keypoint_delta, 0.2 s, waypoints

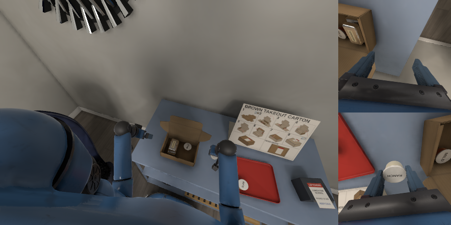R 277 783 290, 8 97 23, -95 1 32, 53. L -159 739 401, 27 90 35, -92 13 37, 94. Base. Head 20 52. Camera 1701, 0 79 61, 100 0 0

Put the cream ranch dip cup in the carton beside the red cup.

R450499512494501502502500499 L500500500 B500500500 E500500
